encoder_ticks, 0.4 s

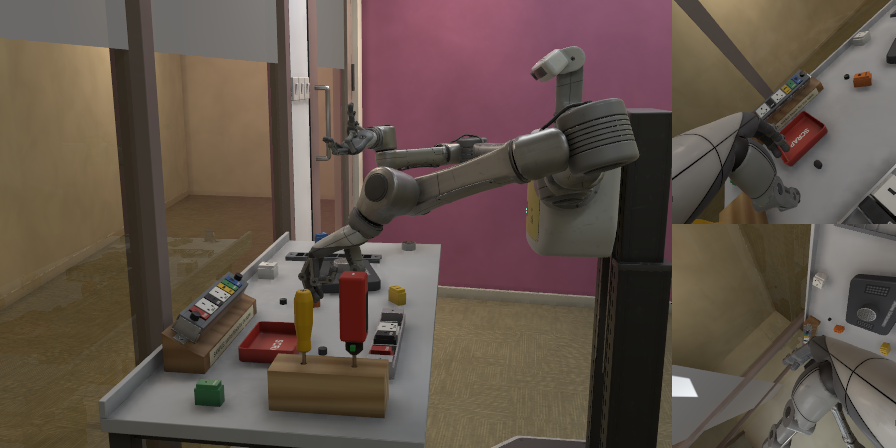R joints 47 77 -45 111 7 23 -108, 638 -193 1209, 24 71 66, 39 55 -74, 104, tips 9 -10 133, 26 112 135, 6 113 135, -11 44 72. L joints 81 110 -95 125 78 -34 30, 534 500 934, 1 0 -100, -98 18 -1, 54, tips 13 -16 134, 26 -86 135, 7 -86 136, -11 -44 71. Torso joints 620. Base. Camera 324 1680 1325, 17 -96 -21, -99 -17 -2
2584,2927,1532,3308,2126,2308,818,104,9,-10,133,26,112,135,6,113,135,-11,44,72,2964,3301,962,3467,2935,1659,2394,54,13,-16,134,26,-86,135,7,-86,136,-11,-44,71,620,0,0,2048

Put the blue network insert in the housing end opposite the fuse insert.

2578,2996,1595,3346,2545,2241,1101,104,9,-10,133,26,112,135,7,113,135,-11,44,72,2965,3301,963,3467,2937,1657,2393,54,13,-16,134,26,-86,135,7,-86,136,-11,-44,72,619,0,0,2048
